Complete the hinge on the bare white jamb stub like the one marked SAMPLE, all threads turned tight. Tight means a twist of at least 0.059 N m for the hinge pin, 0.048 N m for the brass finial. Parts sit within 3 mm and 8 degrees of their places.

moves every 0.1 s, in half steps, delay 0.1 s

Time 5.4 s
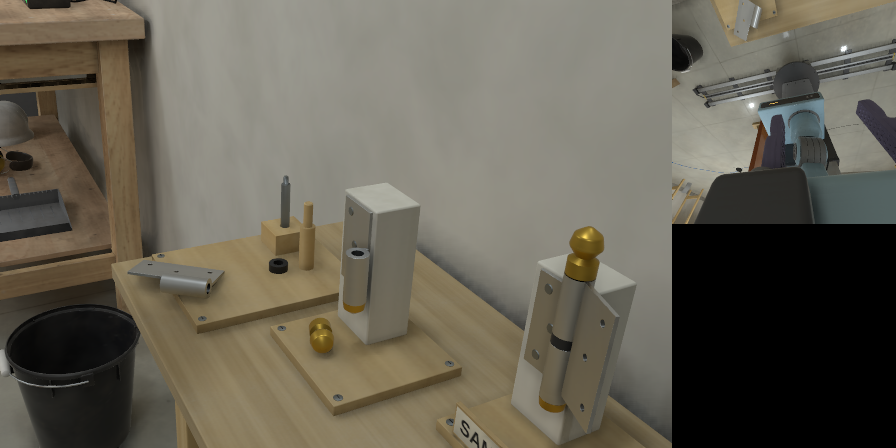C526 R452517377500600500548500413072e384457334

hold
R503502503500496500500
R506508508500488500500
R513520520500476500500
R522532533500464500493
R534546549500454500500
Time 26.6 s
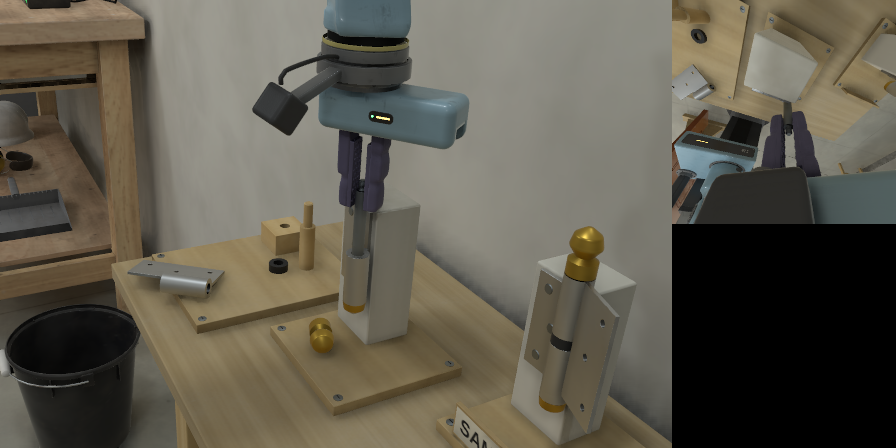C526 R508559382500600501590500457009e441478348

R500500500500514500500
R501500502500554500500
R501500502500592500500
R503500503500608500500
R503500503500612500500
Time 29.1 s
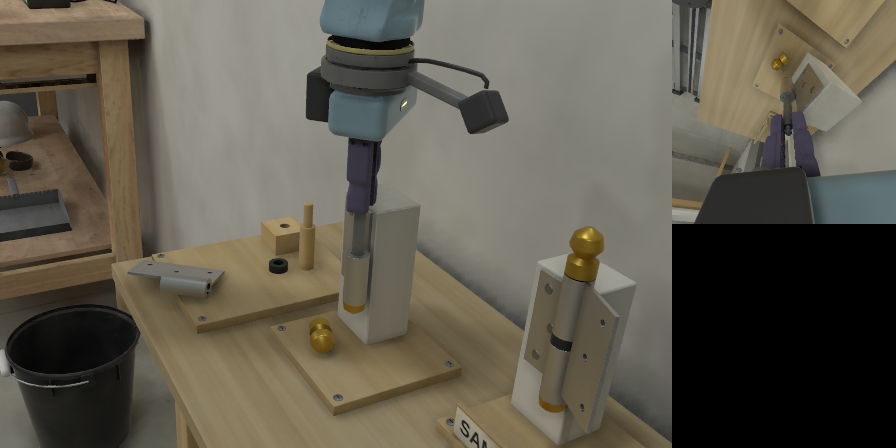C526 R509560381500600501537499593009e430489386

R498498499500502500500
hold
R499498498500500500510
R497498495500498500507
R497498495500490500500e498504506
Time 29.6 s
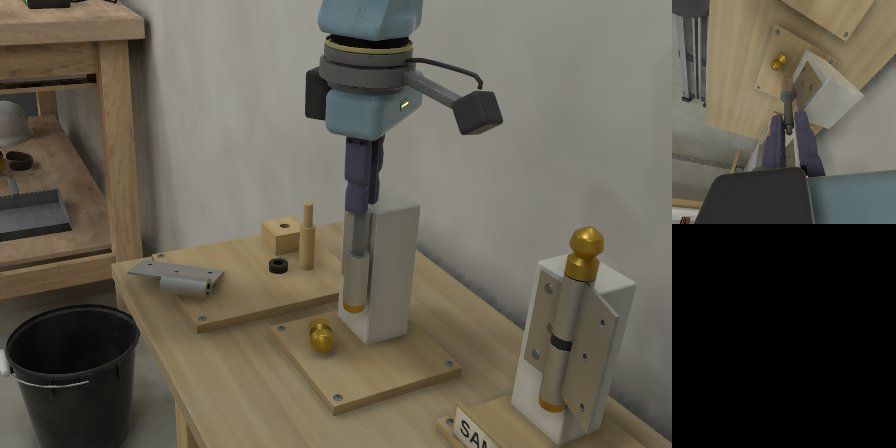C526 R509559381501600501540499592016e430490387

R501500496500462500500e502500501
R504502499500432500500
R507500498499414502500
R506500502499398502500
R507500504500392500500
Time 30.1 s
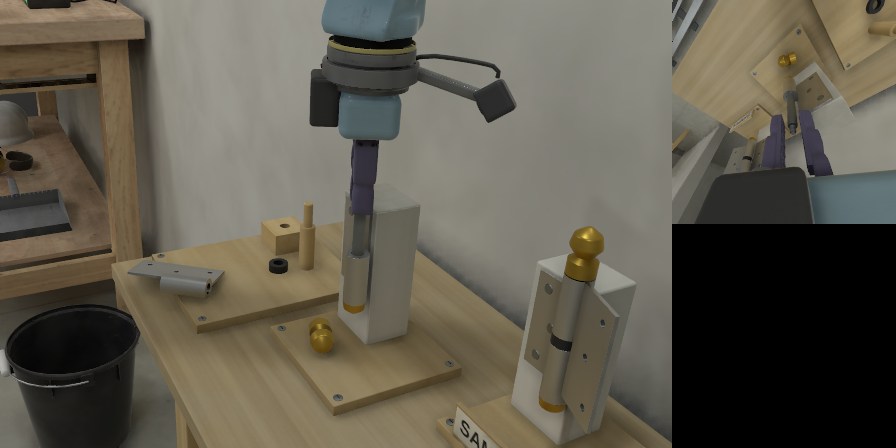C526 R510559380500600501487499599016e431488384

R507500504500386500500
R507500504500388500500
R505500505500388500500
R502500507498388499500
R502500509498390501500
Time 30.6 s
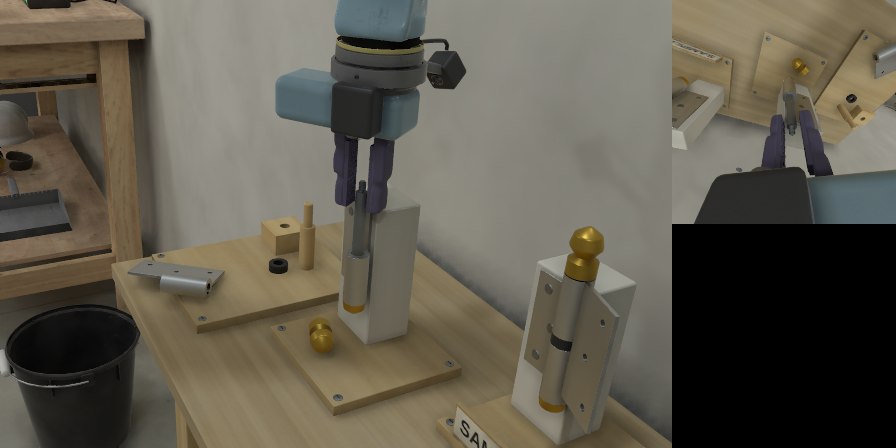C526 R511559381501600501407501537016e434483373

R500500506499388502500
R498502506499388502500
R496500507500388500500
R496500507500386500500
R495500505500386500500
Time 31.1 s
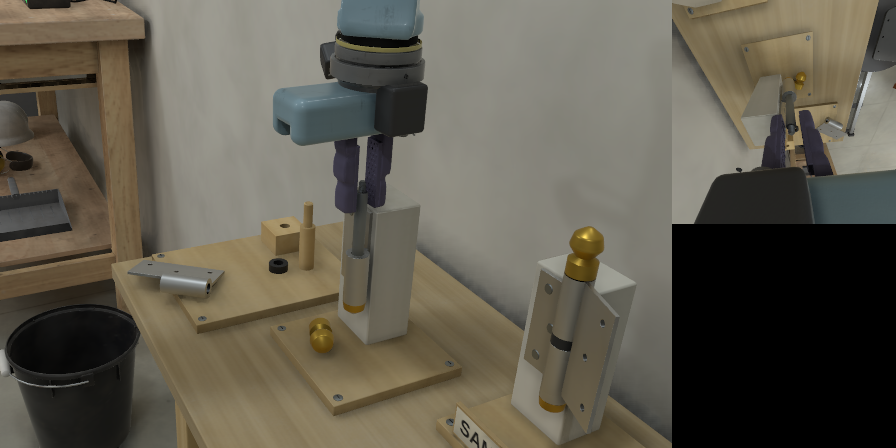C526 R511559383501600501422501437016e436481365

R493500504499388502500
R493500502498388499500
R494500500500386500500
R492500500500386500500
R492500498500386500500
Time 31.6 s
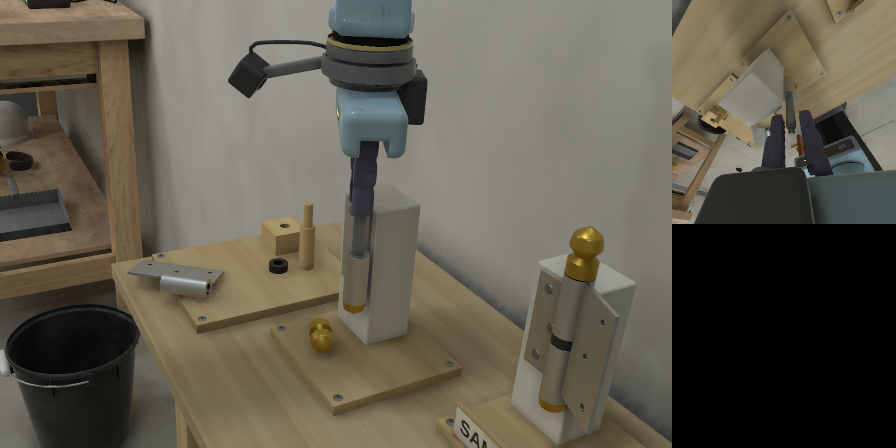C526 R509559384500600501517501402016e438479357

R493500496500390500500
R495500495498388499500
R497500495498410499494
R501500496500452500500
R505500497502488501487
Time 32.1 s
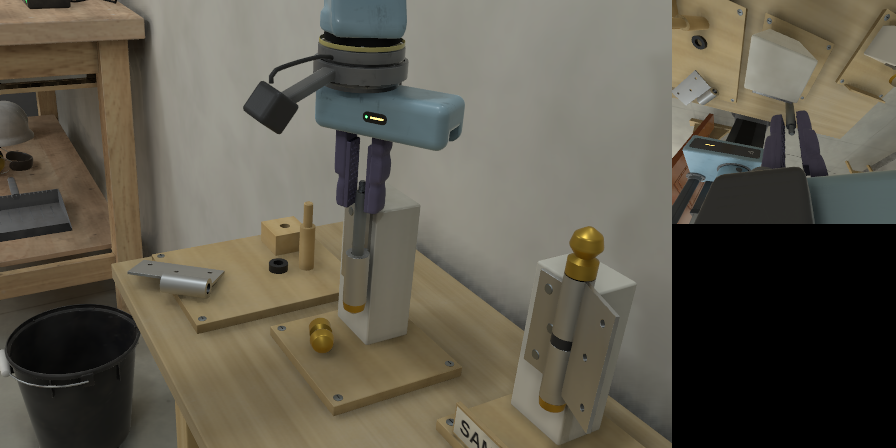C526 R508559383501600500589499455011e440478349

hold
hold
hold
R499500502500522500500
R501500502500566500500
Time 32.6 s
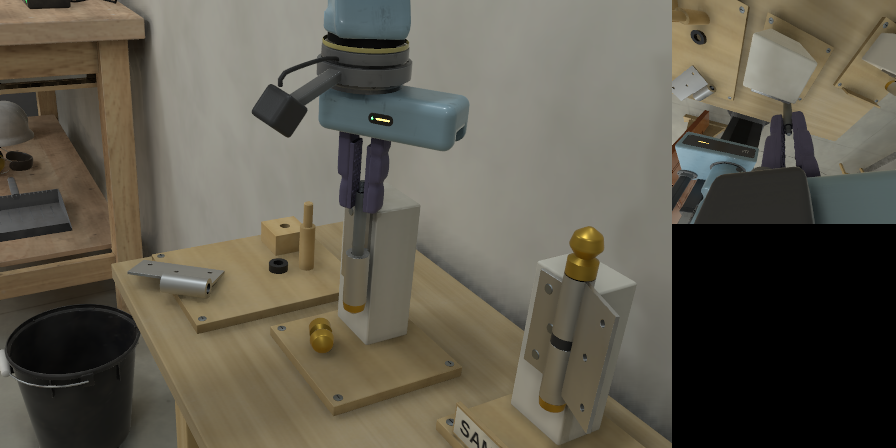C526 R508559382500600501589500455009e441478349

R503500503500598500500
R503500503500610500500
R503500503500612500500
R504500501500610500500
R504500499500610500500
